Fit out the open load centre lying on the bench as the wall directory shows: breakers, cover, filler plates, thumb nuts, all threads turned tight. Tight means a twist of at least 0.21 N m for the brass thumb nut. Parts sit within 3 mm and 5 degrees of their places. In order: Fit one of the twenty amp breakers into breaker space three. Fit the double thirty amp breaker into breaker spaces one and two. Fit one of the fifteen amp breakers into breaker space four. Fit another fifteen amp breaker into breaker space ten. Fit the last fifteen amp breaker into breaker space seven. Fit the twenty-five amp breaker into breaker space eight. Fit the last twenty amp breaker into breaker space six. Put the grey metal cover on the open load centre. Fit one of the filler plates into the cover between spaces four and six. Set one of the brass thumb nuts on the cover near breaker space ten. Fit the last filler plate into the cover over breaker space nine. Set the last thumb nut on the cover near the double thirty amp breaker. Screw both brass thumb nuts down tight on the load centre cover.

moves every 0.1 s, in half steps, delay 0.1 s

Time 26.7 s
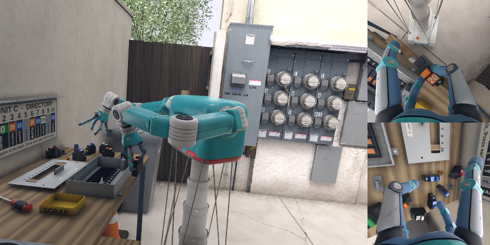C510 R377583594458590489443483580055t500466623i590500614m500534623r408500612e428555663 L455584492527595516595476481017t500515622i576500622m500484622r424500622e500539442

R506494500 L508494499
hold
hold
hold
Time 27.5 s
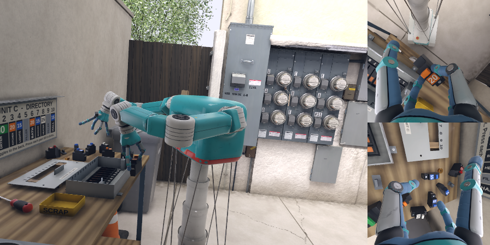C510 R377582593457590489443483581055t500466623i590500614m500534623r408500612e428555662 L456584492527595516595476481017t500515622i576500622m500484622r424500622e500539441

L500482502500498502500
L496470504498494504500
L487472509493484511500
L473480516489472519500
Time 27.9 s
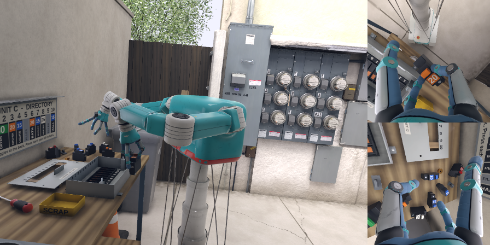C510 R377582593458590489443483581055t500466623i590500614m500534623r408500612e428555662 L454580492524596516596478485017t500515622i576500622m500484622r424500622e499536441

L461490523488458527500
L452496529488448533500
L442496534491438537500
L434496537496430534500
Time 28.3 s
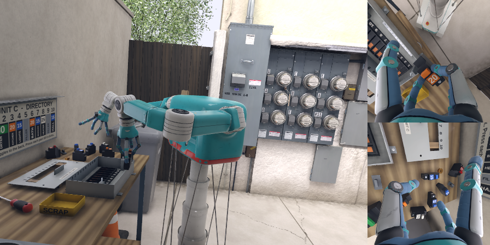C510 R377582593457590489443483581055t500466623i590500614m500534623r408500612e428555662 L444579497499599511598499519017t500515622i576500622m500484622r424500622e497533444

L427498539504426526500
L421498542511424517500
L419502542517422509500
L421508540518424501500
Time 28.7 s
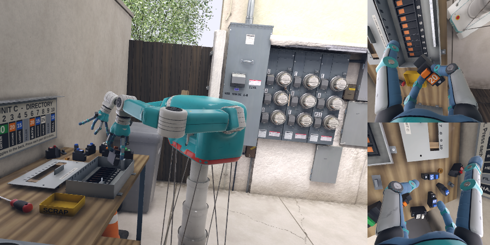C510 R377582593457590489443483581055t500466623i590500614m500534623r408500612e428555662 L427579506477597508572511568017t500515622i576500622m500484622r424500622e490534453

L426512537518430495500
L434514535517438491500
L444516530515448491500
L452516525513456491500
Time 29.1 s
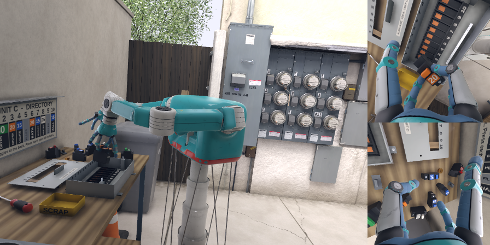C510 R377582593457590489443483581055t500466623i590500614m500534623r408500612e428555662 L411582513478597509530498595017t500515622i576500622m500484622r424500622e482537469

L463520519510466493500
L477524514506476496500
L488524507504486498500
L496520502
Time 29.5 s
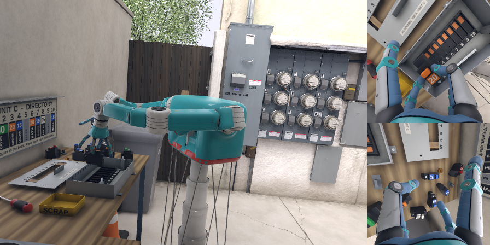C510 R377582593457590489443483581055t500466623i590500614m500534623r408500612e428555662 L404588517481597511507490599017t500515622i576500622m500484622r424500622e479539478

L500510500
hold
hold
hold
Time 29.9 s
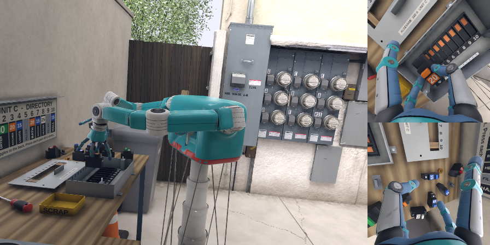C510 R377582593458590489443483581055t500466623i590500614m500534623r408500612e428555662 L403590517480597511506489599017t500515622i576500622m500484622r424500622e479540479

hold
L504504494502500500500
L503516488504502500500
L503534490504502500500
L502548496
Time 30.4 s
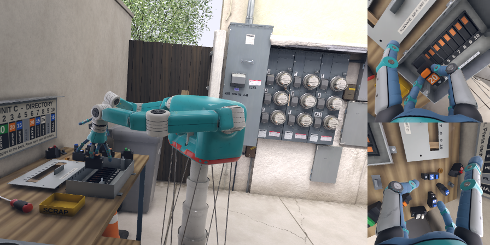C510 R377582593457590489443483581055t500466623i590500614m500534623r408500612e428555662 L404593515481597513507488599017t500515622i576500622m500484622r424500622e479543477

L502552502
L502548504
L502538502
L502530500
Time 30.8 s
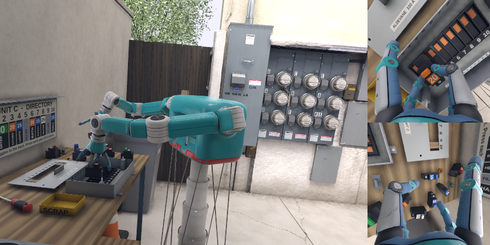C510 R377582593458590489443483581055t500466623i590500614m500534623r408500612e428555662 L404604515481597514507487599017t500515622i576500622m500484622r424500622e480547478

L502524500
L502526502
L502526502
L502526502
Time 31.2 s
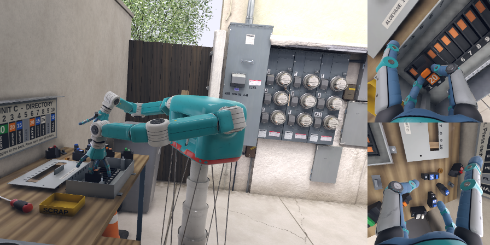C510 R377582593457590489443483581055t500466623i590500614m500534623r408500612e428555662 L403611515481597514507487599017t500515622i576500622m500484622r424500622e480551480

L504530502
L502530502t500470477m500539465
hold
L502530504
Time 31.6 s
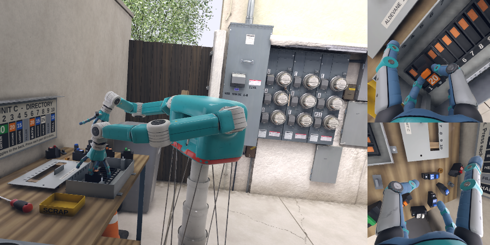C510 R378582593457590489443483581055t500466623i590500614m500534623r408500612e428555662 L404611515480597514507488599017t500515622i576500622m500484621r424500622e480551480

L502530502
hold
hold
L502520502
L502510500
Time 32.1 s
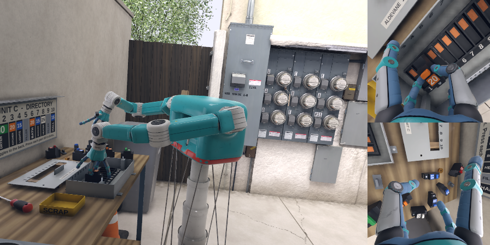C510 R378582593457590489443483581055t500466623i590500614m500534623r408500612e428555662 L404611515480597513507488599017t500514621i576500622m500483621r424500622e480551480

L502500500
L502490500
L502488500
L500488500
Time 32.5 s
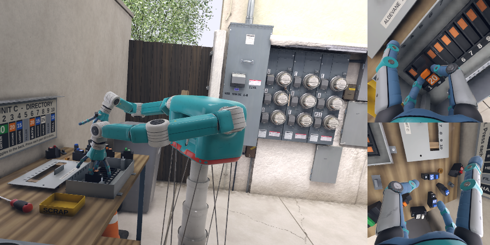C510 R377582593458590489443483581055t500466623i590500614m500534623r408500612e428555662 L404611515481597514507488599017t500514621i576500622m500483622r424500622e480551479

hold
L502488502
hold
Lt500472478m500541463
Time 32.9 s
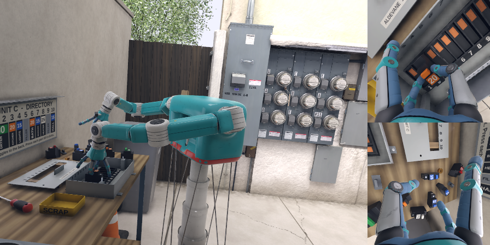C510 R377582593458590489443483581055t500466623i590500614m500534623r408500612e428555662 L404611515481597514507488599018t500514621i576500622m500483622r424500622e480550479

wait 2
L502492500
L502496500t500477485m500534475
L502498500t500492496m500514494
Lt500501500m500499500
Lt500502500m500498500
L500498502t500502499m500497499
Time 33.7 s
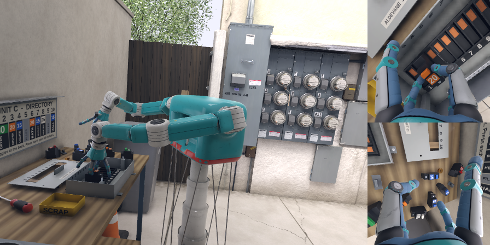C510 R377582593457590489443483581055t500466623i590500614m500534623r408500612e428555662 L404610515481597514507487599022t500516622i576500622m500481623r424500622e480551479

hold
Lm500499500
hold
L504496500t500503501i509500495r491500495
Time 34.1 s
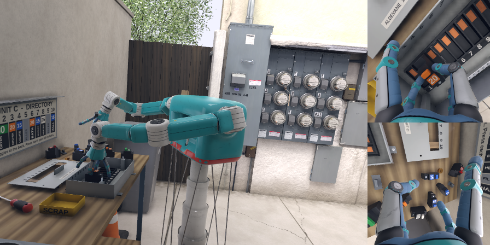C510 R377582593458590489443483581055t500466623i590500614m500534623r408500612e428555662 L403610515481597514507487599025t500518621i576500622m500479622r424500622e480550480

L504488500t500504502i512500493m500499501r488500493
L502478500i512500493r488500493
L502470502t500503501i511500492r489500492
L502472500i509500493m500499500r491500493
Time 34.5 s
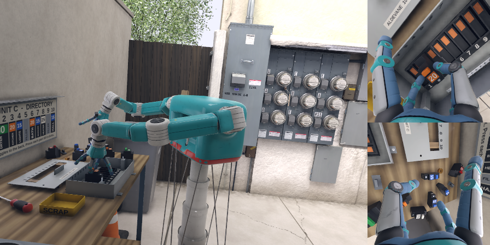C510 R377582593458590489443483581055t500466623i590500614m500534623r408500612e428555662 L404608515481597514507487599030t500521623i587500616m500478623r413500616e480549479

L502480498i507500494r493500494
L500486500
hold
hold
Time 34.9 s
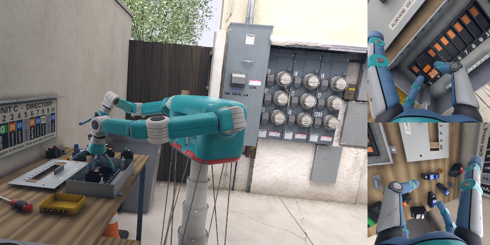C510 R377582593458590489443483581055t500466623i590500614m500534623r408500612e428555662 L404604515481597514507487599032t500523623i595500609m500477623r405500609e480547478

hold
hold
R504482502500498500500 L504480498
R510470505502494498500 L509464491
R529482514508482495500 L526460466496500502500e514490447
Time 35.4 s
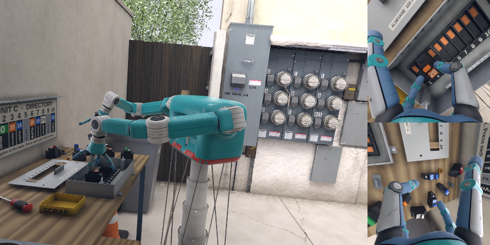C510 R378580594458590489442483580055t500466623i590500614m500534623r408500612e428554663 L404602515481597514507487599032t500523623i595500609m500477623r405500609e480545476

R548506525512468493500 L542466437492498503500
R565524536515454489500 L556472412488498503500
R577534543517444487500 L565476401486498505500
R588542548515436487500e559478572 L571484395486498505500
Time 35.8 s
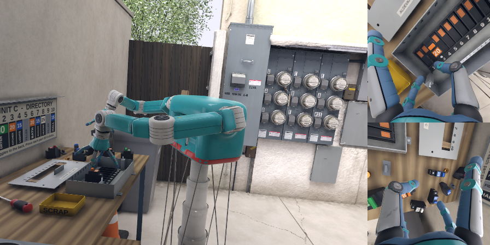C510 R389583600467593487422480559055t500466623i590500614m500534623r408500612e435550673 L413595500478597507506494600032t500523623i595500609m500477623r405500609e489543456

R594544552511430487500e569476571 L571488395486498503500
R588542550503432484500 L569488397486500503500
R575536543495440480500 L567484397486500505500
R563532536491448481500 L567482395488498505500
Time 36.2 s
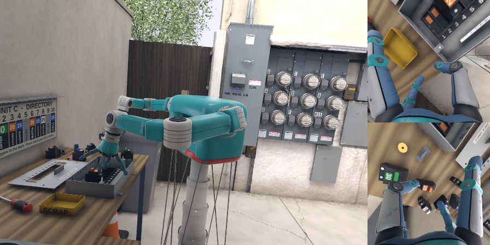C510 R408592610485597479402488513055t500466623i590500614m500534623r408500612e449543687 L428593476475597497505505600032t500523623i595500609m500477623r405500609e505540437

R552528530489456483500 L567480395488498505500
R538534523489468487500 L567480397486498503500
R525538516491480491500 L567480397486498503500
R515534509496490494500 L567482397486498505500
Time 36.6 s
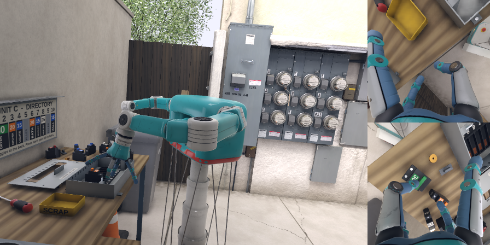C510 R419600616503595469401499485055t500466623i590500614m500534623r408500612e457544692 L443589453471595487503515599032t500523623i595500609m500477623r405500609e524535425

R506524504 L567482397486498505500
R502512502500498500500 L563482403488498505500
L556482412488500503500
L549486424490500503500
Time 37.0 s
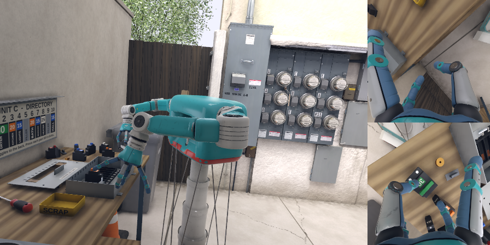C510 R420604616506595468402500482055t500466623i590500614m500534623r408500612e458546692 L457585431468592477501524597032t500523623i595500609m500477623r405500609e544530419

L540488439492498503500
L527490458494498502500
L516494475
R500498500 L507496487498500500500
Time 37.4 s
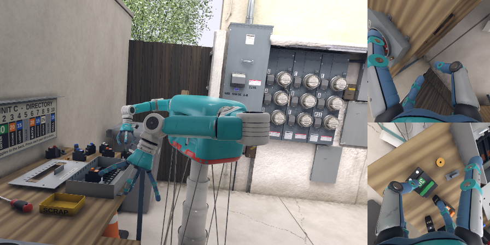C510 R420604616506595468402500482055t500466623i590500614m500534623r408500612e458546692 L465583419467590472500529596032t500523623i595500609m500477623r405500609e553527419

hold
hold
hold
R510504497
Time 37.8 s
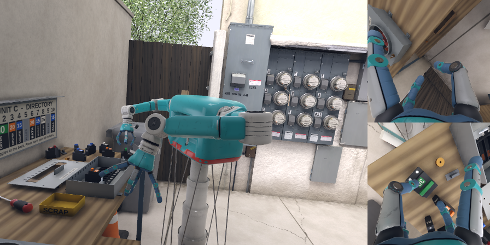C510 R420604616506595468402500482055t500466623i590500614m500534623r408500612e458546692 L465583418467590472500530595032t500523623i595500609m500477623r405500609e553527419

R520512495500502500500
R518524497
R510532499
R504532500
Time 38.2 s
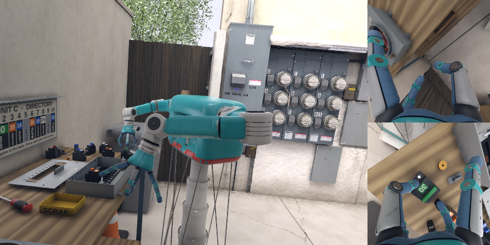C510 R423608615506595468401500483055t500466623i590500614m500534623r408500612e459547692 L465583418467590472500530595032t500523623i595500609m500477623r405500609e553527419

R502526500
R502516500
R502508500
R500502500
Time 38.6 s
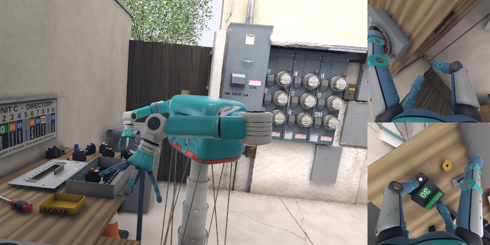C510 R423614615505595468401500483055t500466623i590500614m500534623r408500612e459552692 L465583418467590472500530595032t500523623i595500609m500477623r405500609e553527419

hold
hold
Rt500505500i506500495m500496500
Rt500512500m500489500
Rt500509497i505500496m500487497r497500497
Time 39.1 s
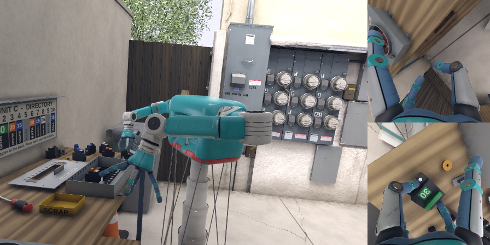C510 R423614615505595468401500483050t500469623i592500612m500532623r408500612e459552692 L465583418467590472500530595032t500523623i595500609m500477623r405500609e553527419

Rt500503500i503500497m500498500r496500496
Rt500509497i501500499m500489496r496500497
Rt500523490i499500501m500471486r498500499
Rt500533480i497500503m500458470r502500501
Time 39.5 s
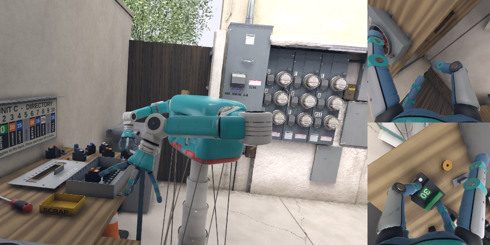C510 R423614615506595468401500483040t500474623i594500611m500527623r407500611e459552692 L465583418467590472500530595032t500523623i595500609m500477623r405500609e553527419

Rt500533478i495500504m500456467r505500504
Ri494500505r506500504
Rt500532479i495500504
Ri496500503m500456467r502500501
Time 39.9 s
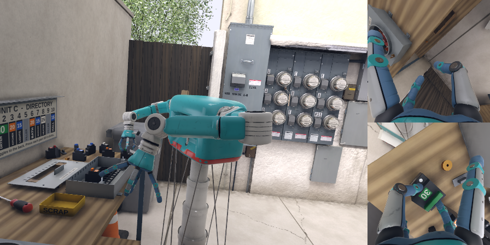C510 R423614615505595468401500483037t500476622i589500615m500527622r414500617e459552692 L465583418467590472500530595032t500523623i595500609m500477623r405500609e553527419

Ri497500502
hold
hold
Ri498500501r497500498 Lt500507503i497500503m500493503r503500503
Lt500523505i490500508m500477505r510500508
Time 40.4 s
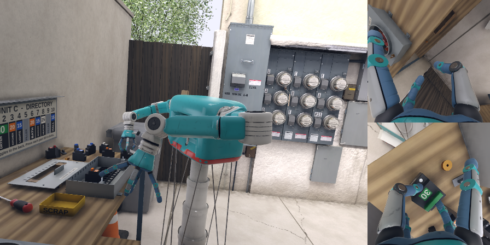C510 R423614615505595468401500483037t500476622i585500617m500527622r419500620e459552692 L465583418467590472500530595032t500523623i595500609m500477623r405500609e553527419

Ri497500502 Lt500536503i482500512m500461502r518500512
Lt500539498i481500512m500459498r519500512
Lt500527495i486500507m500470495r514500507
Lt500515496i492500504r508500504
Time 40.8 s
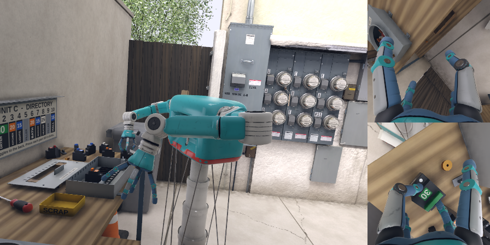C510 R423614615505595468401500483037t500476622i583500619m500527622r419500620e459552692 L465583418467590472500530595101t500558627i581500619m500443627r419500619e553527419

Rt500531480i501500499
hold
R502494502 Lt500496500i495500500m500503500r505500500
R502480500i498500501m500456466 Lt500488500i488500500m500512500r512500500
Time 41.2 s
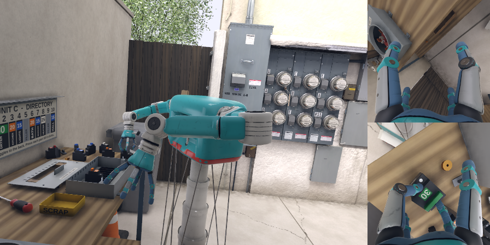C510 R423614615505595468401500483037t500476622i582500619m500527622r418500620e459552692 L465583418467590472500530595126t500572623i573500623m500428623r427500623e553527419

R500462494502502502500 Li489500500r511500500
R496444474504504506500i496500502 Lt500491499i489500499m500510499r511500499
R493432452509504509500 Lt500494499i489500499m500510499r511500499
R489424435513506513500e433516455 Lt500495500i489500500m500511500r511500500
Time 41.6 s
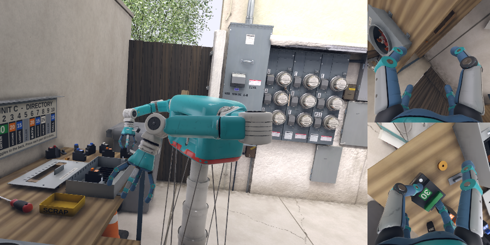C510 R422606612503595470401498485037t500476622i580500620m500527622r418500620e454548690 L465583418467590472500530595104t500559623i558500623m500441623r442500623e553527419

R487420423513508517500i498500501e417530434 Lt500495500i488500500m500512500r512500500
R486424413511508519500 Lt500494500i487500500m500512500r513500500
R485432403507508520500 Lt500492500i488500500m500512500r512500500
R484452391503508520500 Lt500491500i488500500m500512500r512500500
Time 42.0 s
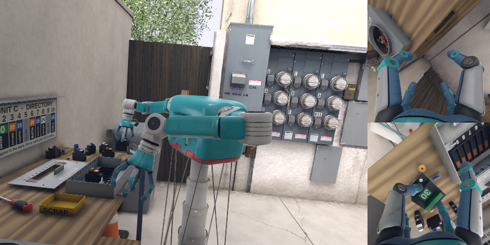C510 R419590595489597480402487489037t500476622i578500621m500527622r418500619e434554672 L465583418467590472500530595083t500552623i544500623m500455623r456500623e553527419

R482474383497508518500 Lt500491500i488500500m500512500r512500500
R482488379493508515500e442520380 Lt500492500i488500500m500512500r512500500
R482492379491508511500 Lt500488500i488500500m500512500r512500500
R482494379490506505500 Lt500488500i489500500m500512500r511500500
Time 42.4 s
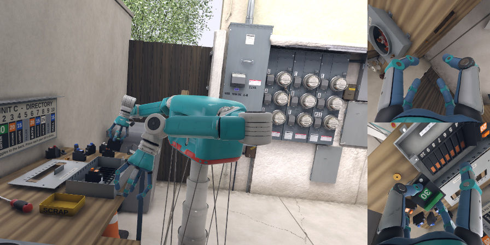C510 R415586569477595479403475495037t500476622i578500621m500527622r418500619e421559645 L465583418467590472500530595059t500541623i530500623m500469623r470500623e553527419

R480496381488504499500 Lt500488500i495500500m500506500r505500500
R480496381488504495500 Lt500487500i495500500m500505500r505500500
R480494381487504493500 Lt500498500i496500499m500505499r504500499
R480494381489504489500 Lt500489496i481500492m500519492r519500492
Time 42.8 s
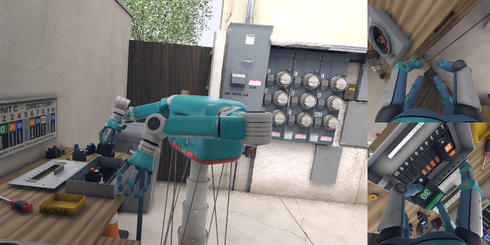C510 R411586546477594474403476500037t500476622i578500621m500527622r418500619e418560627 L465583418467590472500530595037t500527623i523500623m500477623r477500623e553527419

R478494381491504485500 Lt500495500i499500500m500501500r501500500
R478494389493504480500e513492395 Lt500488496i487500494m500513494r513500494
R481494401495502480500 Lt500501501i508500503m500492503r492500503
R486502421497502484500
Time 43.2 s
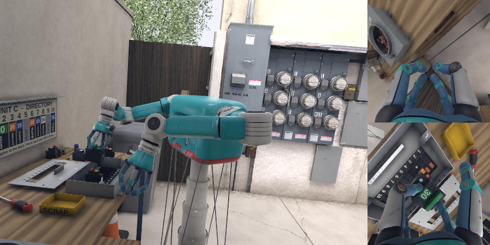C510 R406586517489595469401490505037t500476622i578500621m500527622r418500619e420557599 L465583418467590472500530595014t500517621i511500619m500489620r489500619e553528419

R490510443497502488500
R494516466497500492500
R497518486 Lt500500501i502500501r498500501
R500512500
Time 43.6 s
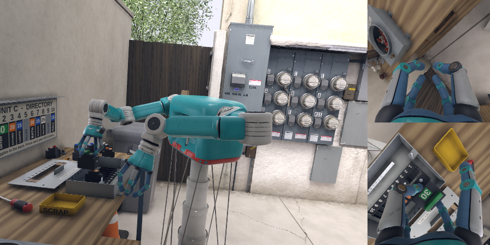C510 R404589506497595469400498506037t500476622i578500621m500527622r417500619e422556591 L465583418467590472500530595027t500521623i520500623m500480623r480500623e553527419

hold
R502496502
hold
hold
R514500501
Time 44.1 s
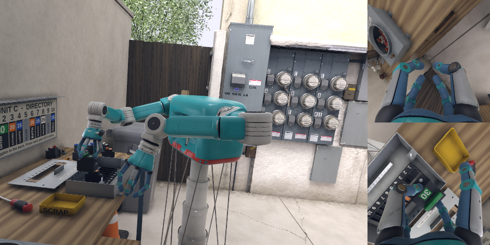C510 R404591506496595468400498506037t500476622i578500621m500527622r417500619e422556591 L465583418467590472500530595027t500521623i521500623m500480623r479500623e553527419

R524508500498500498500
R520524501
R508540501
R502552502
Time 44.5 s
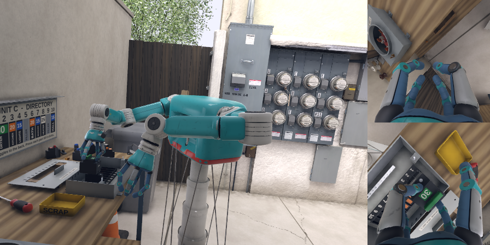C510 R407595505497595467400499506037t500476622i578500621m500527622r417500619e423560592 L465583418467590472500530595027t500521623i521500623m500480623r479500623e553528419

R502556500
R502548502
R502536502
R502530502
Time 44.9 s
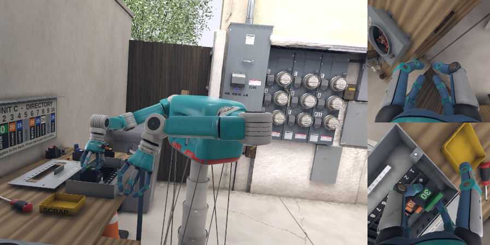C510 R407606505497594467400499506037t500476622i578500621m500527622r417500619e425564593 L465583418467590472500530595027t500521623i521500623m500480623r479500623e553528419

R502528502e510520497
R500528502
R502532502
R502536504t500530482i499500500
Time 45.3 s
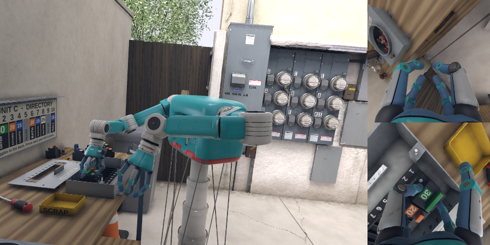C510 R407611505497594466400499506037t500476622i578500621m500527622r417500619e426568593 L465583418467590472500530595027t500521623i521500623m500480623r479500623e553527419

R500538504t500531480m500456468
hold
Ri499500501
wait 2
R498526504
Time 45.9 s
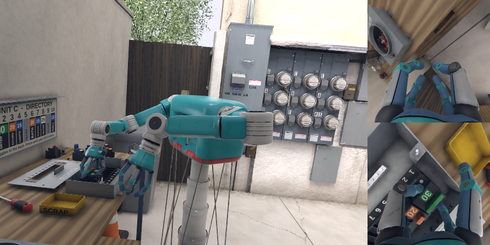C510 R408612505497594465400499506037t500478621i576500622m500528622r417500619e426568593 L466583418467590472500530595027t500521623i521500623m500480623r479500623e553527419

R498514504i501500499
R500502502
R500490502
R500488502i499500500
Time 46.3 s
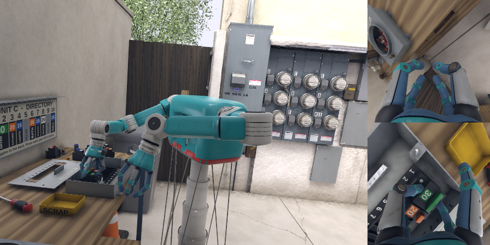C510 R407611505497594467400499506037t500477621i577500621m500528622r417500619e426567593 L465583418467590472500530595027t500521623i521500623m500480623r479500623e553528419

R500486502
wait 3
R502492502
R502498502t500525486m500464479
Rt500509496m500486495r499500500
